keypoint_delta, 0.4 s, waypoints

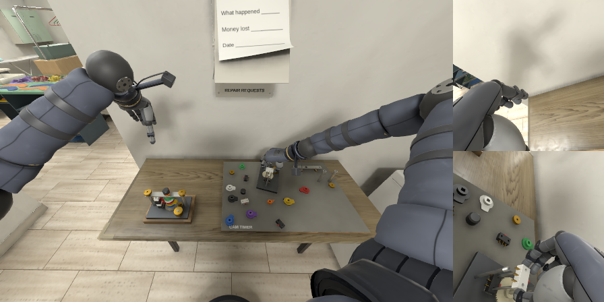R 208 529 494, 7 97 22, -90 -3 43, 29, tips 15 24 124, 21 69 125, 4 68 125, -12 63 122, -28 64 109. L -243 268 421, 0 100 0, 35 0 -94, 96, tips 15 12 123, 21 -106 124, 4 -106 125, -13 -107 122, -28 -104 102. Base. Camera 1511, 0 65 76, 100 0 0

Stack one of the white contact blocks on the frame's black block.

R501509500485499507514500494t500506499i500495499m500500500r500500500l500500500 L500500500 B500500500
